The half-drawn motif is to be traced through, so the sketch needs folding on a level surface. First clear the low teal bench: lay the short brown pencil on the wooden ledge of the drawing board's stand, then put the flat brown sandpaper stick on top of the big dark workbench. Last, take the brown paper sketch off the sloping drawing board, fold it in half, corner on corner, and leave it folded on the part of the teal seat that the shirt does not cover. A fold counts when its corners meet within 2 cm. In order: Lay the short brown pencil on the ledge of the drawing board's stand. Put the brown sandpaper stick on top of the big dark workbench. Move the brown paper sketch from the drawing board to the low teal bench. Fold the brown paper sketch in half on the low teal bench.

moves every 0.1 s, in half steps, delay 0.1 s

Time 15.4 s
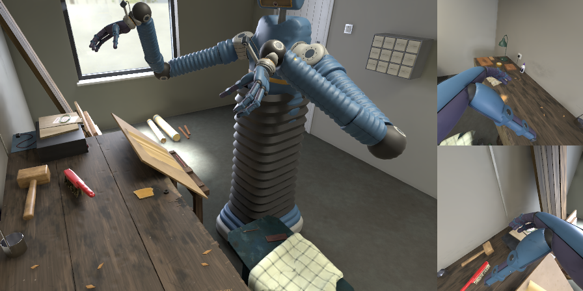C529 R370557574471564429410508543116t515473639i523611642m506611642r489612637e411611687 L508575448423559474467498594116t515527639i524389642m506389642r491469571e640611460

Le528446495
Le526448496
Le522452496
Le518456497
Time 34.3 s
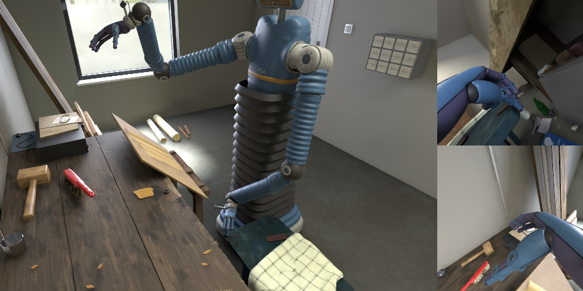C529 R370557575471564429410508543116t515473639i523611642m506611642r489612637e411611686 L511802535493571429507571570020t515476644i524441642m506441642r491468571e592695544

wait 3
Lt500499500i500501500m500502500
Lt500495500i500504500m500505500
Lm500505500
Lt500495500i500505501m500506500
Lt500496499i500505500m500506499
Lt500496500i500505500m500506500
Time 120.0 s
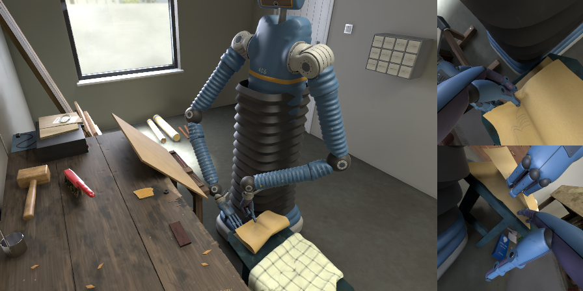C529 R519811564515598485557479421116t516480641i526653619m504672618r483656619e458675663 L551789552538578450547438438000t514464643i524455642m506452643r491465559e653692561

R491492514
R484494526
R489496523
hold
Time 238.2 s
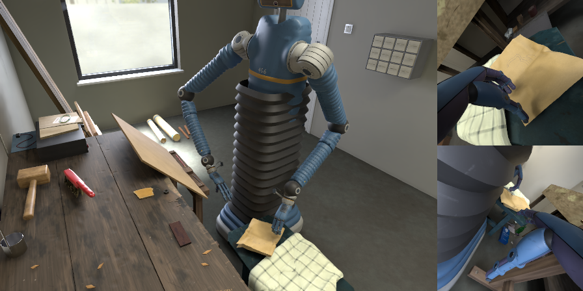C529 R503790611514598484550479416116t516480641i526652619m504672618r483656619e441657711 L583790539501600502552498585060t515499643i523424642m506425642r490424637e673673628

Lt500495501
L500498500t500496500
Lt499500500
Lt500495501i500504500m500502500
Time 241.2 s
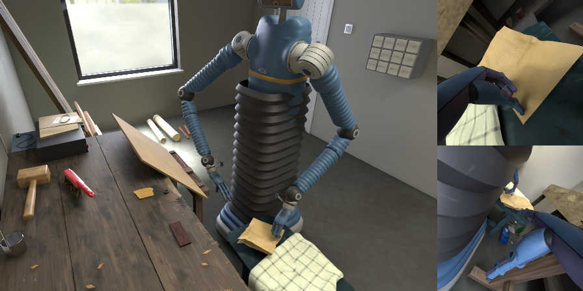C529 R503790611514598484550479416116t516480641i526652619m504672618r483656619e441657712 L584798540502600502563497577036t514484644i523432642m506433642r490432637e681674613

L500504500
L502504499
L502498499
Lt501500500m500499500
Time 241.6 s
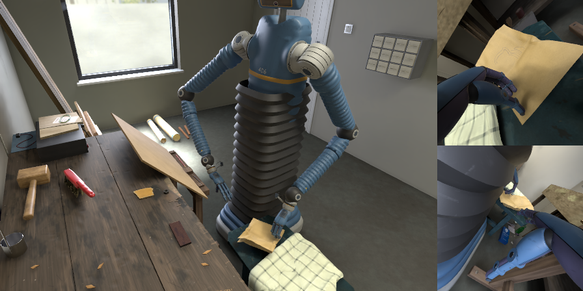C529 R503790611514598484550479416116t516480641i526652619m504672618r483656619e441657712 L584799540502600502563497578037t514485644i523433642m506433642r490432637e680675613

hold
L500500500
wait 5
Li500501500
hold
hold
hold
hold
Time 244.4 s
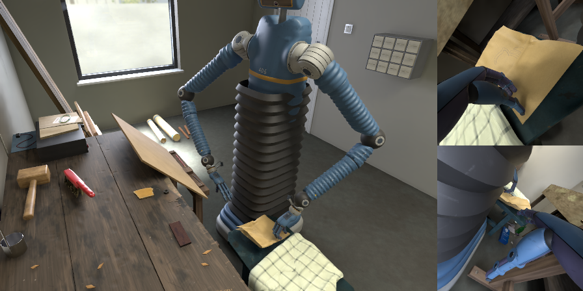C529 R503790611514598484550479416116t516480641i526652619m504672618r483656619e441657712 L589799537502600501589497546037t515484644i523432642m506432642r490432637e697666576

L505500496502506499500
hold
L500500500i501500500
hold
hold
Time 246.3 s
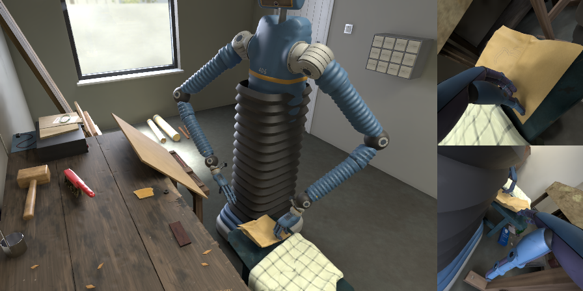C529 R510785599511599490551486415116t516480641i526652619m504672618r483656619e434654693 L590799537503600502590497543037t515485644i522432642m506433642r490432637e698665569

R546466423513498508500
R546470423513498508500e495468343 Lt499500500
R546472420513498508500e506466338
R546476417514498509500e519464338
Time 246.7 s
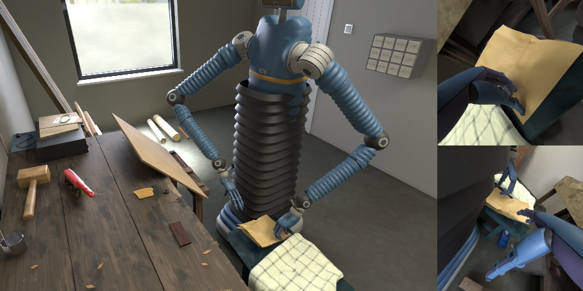C529 R519779583505600499552497415116t516480641i526652619m504672618r483656619e431648662 L590799537503600502590497543038t515485644i523433642m506432642r490432637e698665569

R546480417514498509500e533470351
R545482416514498509500e542484376
R546486417515496511500e549498401
R548488419515496511500e555510416
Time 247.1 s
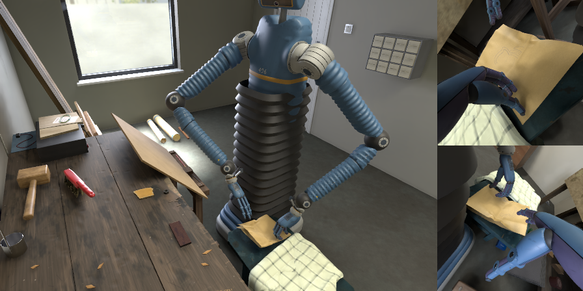C529 R528775566498599510553509416116t516480641i526652619m504672618r483656619e437642631 L590799537503600502590497543038t515485644i523433642m506432642r490432637e698665569

R546486417514496509500e559518431 Lt500499500
R546492420514498509500e563530447
R540502429511498509500e564542466
R532514442509498506500e562550483 Lm500500501
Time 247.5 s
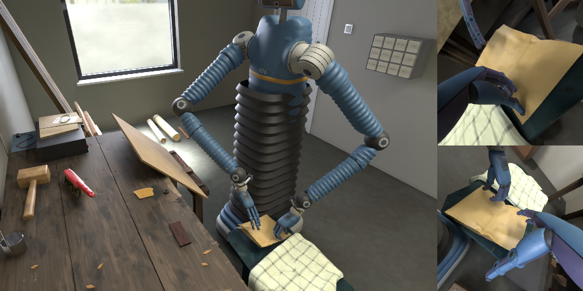C529 R538773549490597521554523419116t516480641i526652619m504672618r483656619e449645615 L590799537503600502590497543037t515485644i523433642m506432642r490432637e698665569

R520528463505498504500e551556503 Li499500501
R508536480e543556518
R501536492e535554529
R499534496e532548531
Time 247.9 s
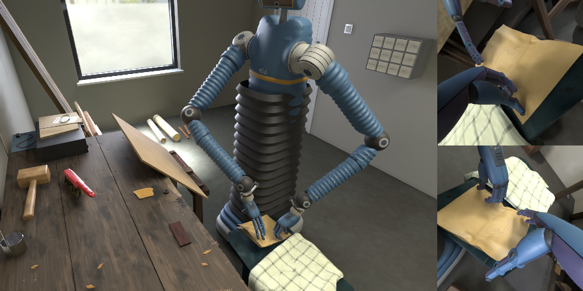C529 R542779540487596527554529421116t516480641i526652619m504672618r483656619e460656615 L590799537503600502590497543037t515485644i523433642m506433643r490432637e698665570

R499532498e528536519 Lm500500499
R498528497
R498522497 Li500499500
R499520498
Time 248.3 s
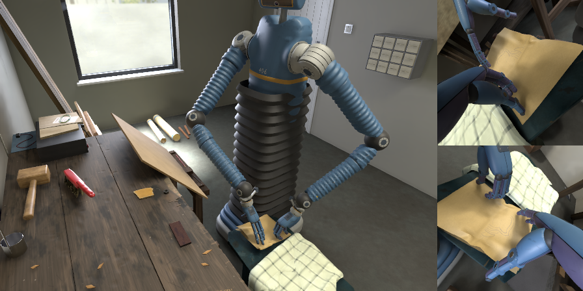C529 R542786539487596526554529421116t516480641i526652619m504672618r483656619e465663619 L590799537502600502590497543037t515485644i523433643m506433642r490432637e698665570

R497518500
R497516500
R497514500 Li501499500
R497514500
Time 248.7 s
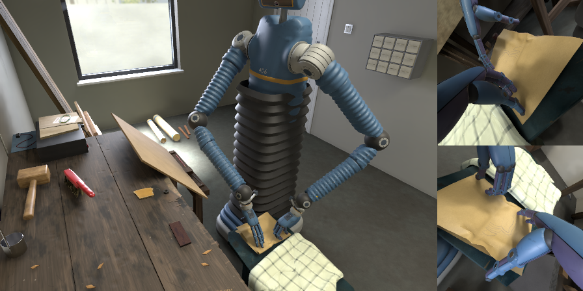C529 R541791538487596526554529421116t516480641i526652619m504672618r483656619e468665619 L590799537503600502590497543037t515485644i523433642m506432642r490432637e698665570

R497514500
R497514500e516516506
R497508500e513514508
hold
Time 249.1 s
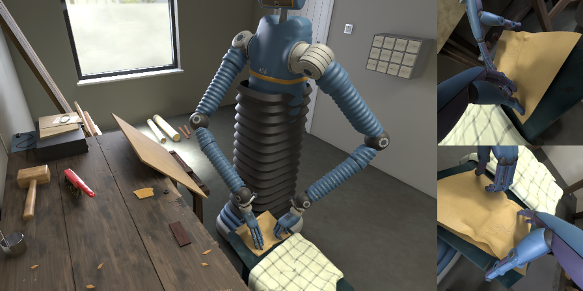C529 R541795538487596526554529421116t516480641i526652619m504672618r483656619e470667619 L590799537503600502590497543037t515484644i523432642m506432642r490432637e698665570

hold
R500498503
hold
hold
Li499500500
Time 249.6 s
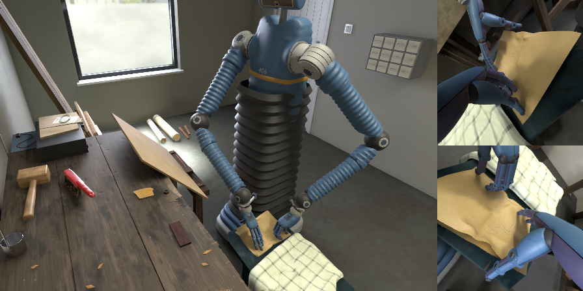C529 R541795538487596526554529421116t516480641i526652619m504672618r483656619e471667620 L590799537503600502590497543037t515484644i523432642m506433642r490432637e698665570

R500496503 Lm500500501
hold
Lt500501499
Lt500501500
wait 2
Li501500501
hold
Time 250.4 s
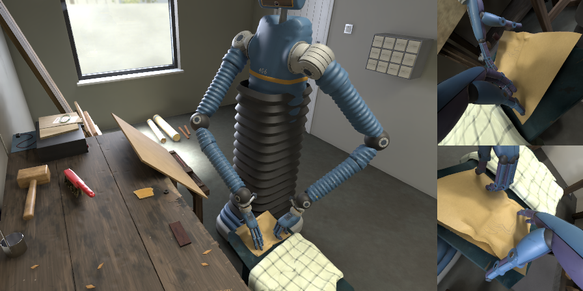C529 R541795538487596526554529421116t516480641i526652619m504672618r483656619e470667620 L590799537503600502590497543037t515485644i522433642m506433642r490432637e698665570

Lm500499500
hold
Li500499500
Lt499500500
Lm501500500
hold
R501494502 L501498502
R501488502 L501490502
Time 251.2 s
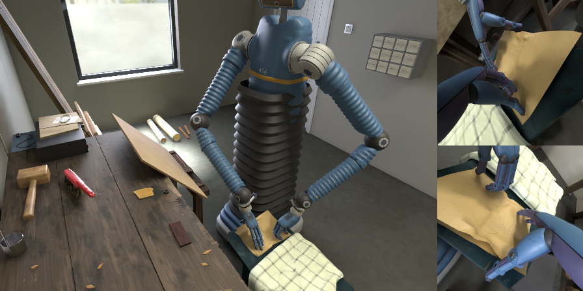C529 R541795538487596526554529421116t516480641i526652619m504672618r483656619e470667620 L590799537503600502590497543037t515485644i523433642m507433642r490432637e698665570

R500480503 L498482501
R500476503 L497476500m499500500
R497474507 L498472501t501500500
R493468515498500497500 L500466500
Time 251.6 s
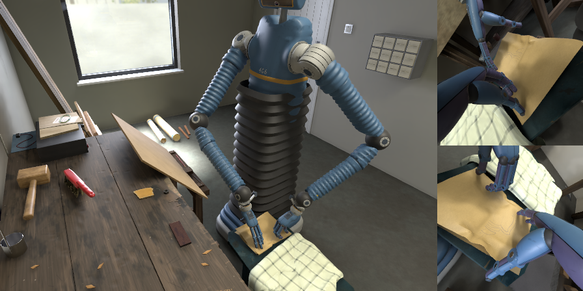C529 R540792539487596526554529421116t516480641i526652619m504672618r483656619e468666621 L590796537503600502590497543038t514485644i523432642m507432642r490432637e700663569

R488460524495502496500 L501462502
R483456534492502496500 L501462502
R486460535494502495500 L500468503
R491476521
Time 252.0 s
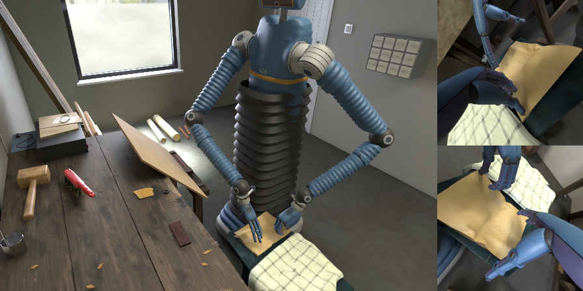C529 R538785543489597522554525420116t516480641i526652619m504672618r483656619e460665628 L590789537503600502590497543038t515485644i523432642m506432642r490432637e703660569

L500494500
hold
hold
R500496503 L501496502
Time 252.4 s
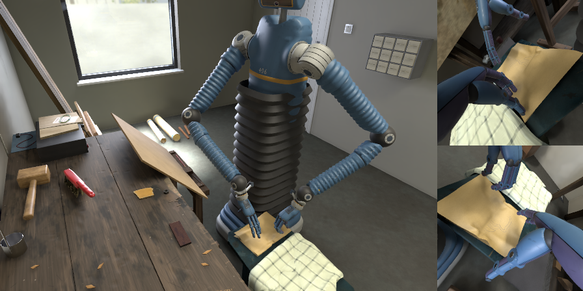C529 R537782545491597521554523419116t516480641i526652619m504672618r483656619e457664631 L590787536503600502590497543038t515485644i523432642m506432642r490432637e704659568

R495486511497500500500 L500490503
R491478519496500498500 L500482503
R489472525495502496500 L500476503
R488468528495502496500 L498474501
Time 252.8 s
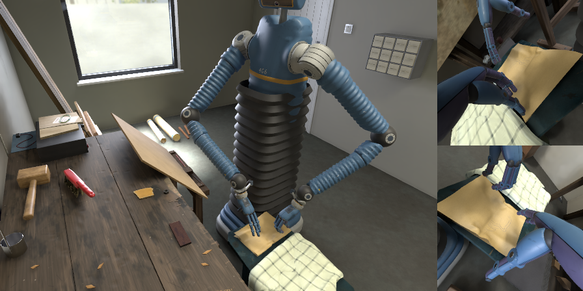C529 R536780547491598520554522419116t516480641i526652619m504672618r483656619e455664634 L590786537503600502590497543038t515485644i523432642m506432642r490432637e704658568

R489472525496500498500 L498478501
R491478519496500498500 L501484502
L501490502
hold
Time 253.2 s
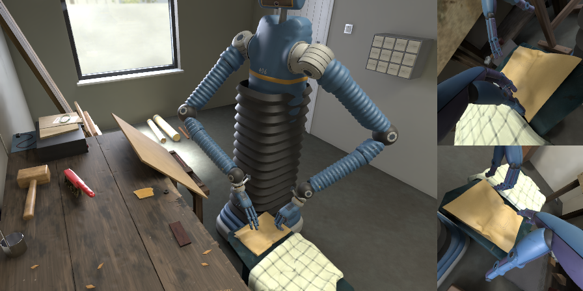C529 R534774552493598516554518418116t516480641i526652619m504672618r483656619e450662641 L590782537503600502590497543038t515485644i523432642m506432642r490432637e706656568

hold
hold
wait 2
L500496503
hold
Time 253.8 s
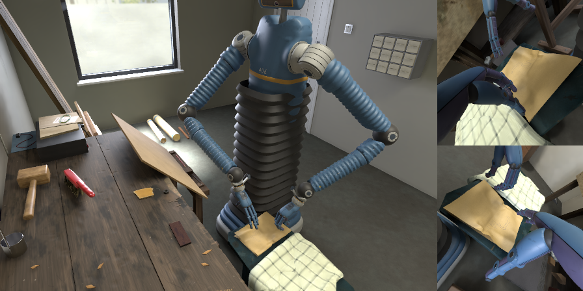C529 R534774552494598516554517418116t516480641i526652619m504672618r483656619e450662642 L590781537503600502590497543038t515485644i523432642m506432642r490432637e706656568

hold
hold
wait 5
R491502519496502498500
R481506536492504496500
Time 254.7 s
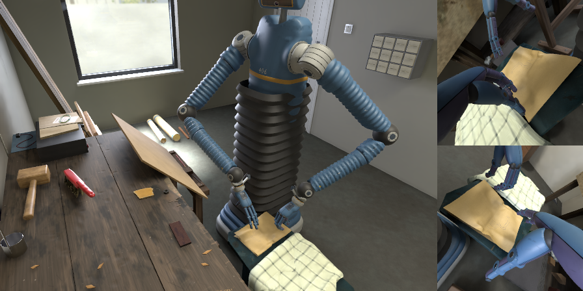C529 R534774552494598516554517417116t516480641i526652619m504672618r483656619e450662642 L590781537503600502590497543038t515485644i523432642m506432642r490432637e706656568

R471512553489506495500
R467514561488506494500e482508584
R467518568487506492500
R465516565487506492500
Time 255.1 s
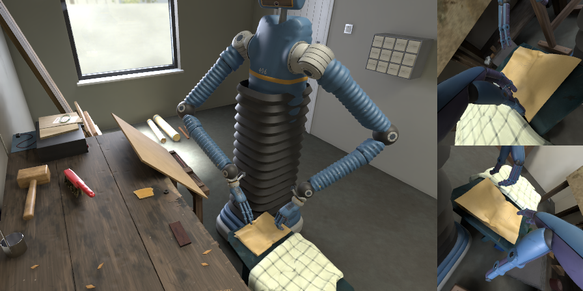C529 R528777563498600509551508414116t516480641i526652619m504672618r483656619e447664657 L590781537503600502590497543038t515485644i523432642m506432642r490432637e706656568

R466518566487506492500
R465518565485506493500
R468518565487506492500
R468516562488506494500
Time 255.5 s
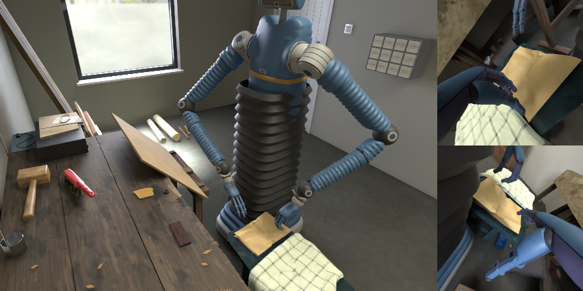C529 R521782576504600499547497412116t516480641i526652619m504672618r483656619e445666678 L590781537503600502590497543038t515485644i523432642m506432642r490432637e706656568

R473514549489506495500
R481510536492504496500
R491504519
hold
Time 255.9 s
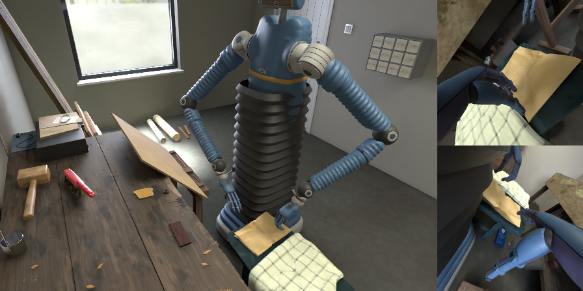C529 R517784585508599492544489411116t516480641i526652619m504672618r483656619e447666694 L590781537503600502590497543038t515485644i523432642m506432642r490432637e706656568

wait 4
R498498501
hold
hold
hold
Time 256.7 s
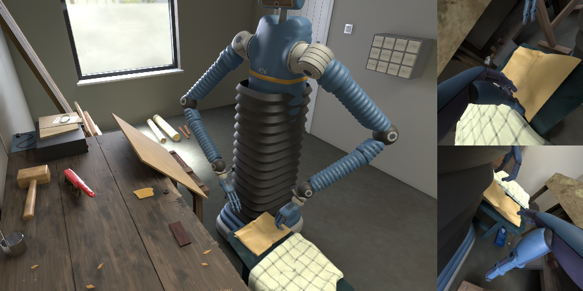C529 R517785585508599492544489411116t516480641i526652619m504672618r483656619e447666695 L590781537503600502590497543038t515485644i523432642m506432642r490432637e706656568

R496492515 L501482502496500505500t500501500i500499500m500499500r500499500
R491488529 L502466503492498513500t500505500i500495500m500495500r500495500
R488486535497500500500 L505452506488496521500t500508499i500492500m500492500r500492500
R490484537 L509442509487496527500t500511499i500490500m500490500r500490500
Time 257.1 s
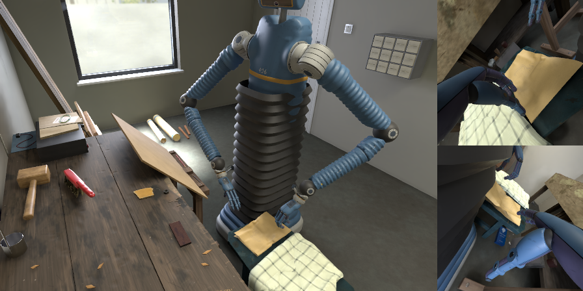C529 R515783589508599492544489411116t516480641i526652619m504672618r483656619e446665698 L590777537496600498590504544043t515488644i523429643m506430642r490429637e708654572

R489484540499498498500 L517440510485496531500t500511499i500489500m500489500r500489500
R487486537499498498500 L523444511483496532500t500512498i500489500m500489500r500489500
R487486537 L528450515482494530500t500511498i500489500m500489500r500489500
R490486537497500500500 L529454516481494531500t500511499i500489500m500489500r500489500
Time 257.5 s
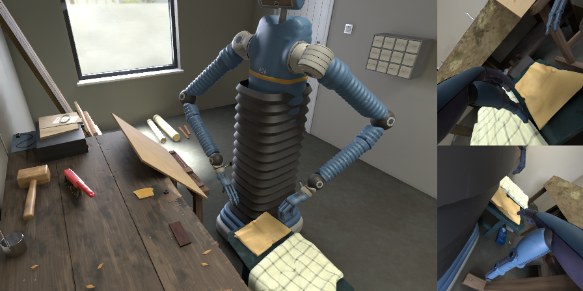C529 R513780597509599490545488411116t516480641i526652619m504672618r483656619e444661705 L592765539475596487585528545071t515501643i523416643m506416642r490415637e713648593

R489486533497498500500 L530456518482494533500t500510501i500489500m500489500r500489500
R491488529499498498500 L530458518483496532500t500511500i500489500m500489500r500489500
R493492515 L529460516484496529500t500512499i500489500m500489500r500489500
L525464514484496526500t500512497i500489500m500489500r500489500
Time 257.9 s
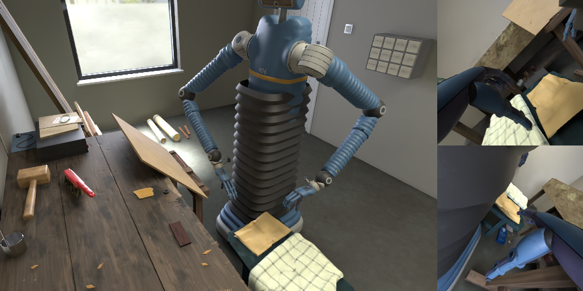C529 R511778603509599489545486412116t516480641i526652619m504672618r483656619e442658712 L598755542455586475574551543097t515514643i523401643m506402642r490401638e711642617

L520474510488496521500t500511496i500490499m500489499r500489500
R500500500 L512482506492498513500
L505490504496498508500m500496500
hold
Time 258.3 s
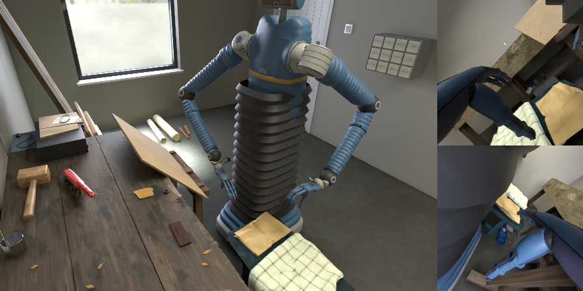C529 R511778604509599489545486412116t516480641i526652619m504672618r483656619e442657713 L601750543446577467566564539116t515526639i523390642m506390642r490388638e708640628

R499498498 L499500498500500500500i500499500
hold
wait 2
L500500497
R500498497 L499500496
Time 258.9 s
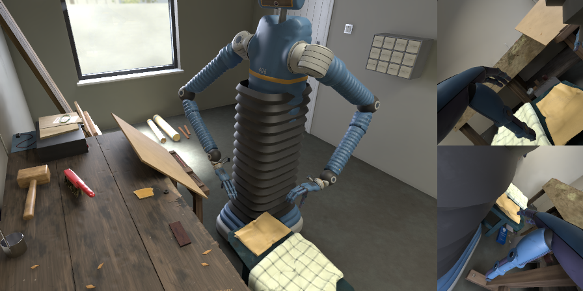C529 R511778604509599489545486412116t516480641i526652619m504672618r483656619e442657712 L601750543445577467566564539116t515527638i523389642m506389642r490388638e707640629

hold
hold
hold
hold
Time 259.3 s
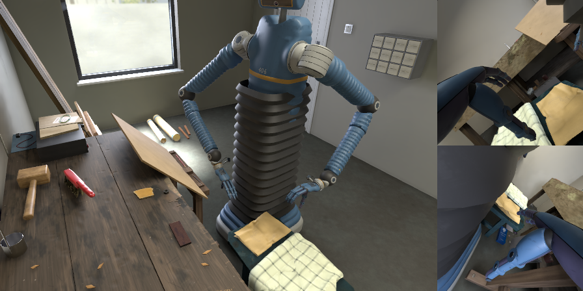C529 R511778603509599489545486412116t516480641i526652619m504672618r483656619e442657712 L601750543445577467566564539116t515527638i523389642m506389642r490388638e707640629

hold
hold
hold
hold
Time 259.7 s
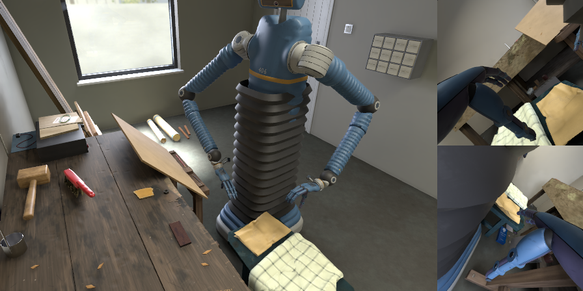C529 R511778603509599489545486412116t516480641i526652619m504672618r483656619e442657712 L601750543445577467566564539116t515527638i523389642m506389642r490388638e707640628

hold
hold
hold
hold
